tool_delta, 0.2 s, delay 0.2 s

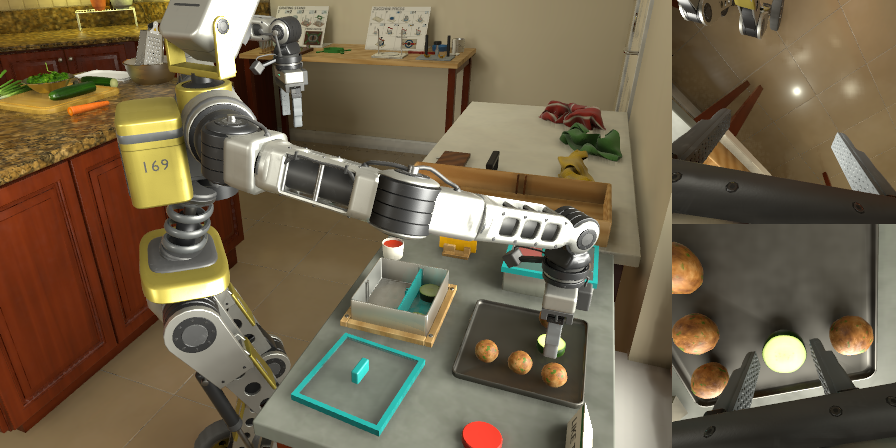R 347 611 749, 0 100 0, 41 0 91, 55. L -127 388 1388, 0 100 0, -32 0 95, 110. Base. Camera 637, -2 45 89, 100 4 0

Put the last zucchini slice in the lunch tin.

R500501501500500500497 L500500500 B500500500
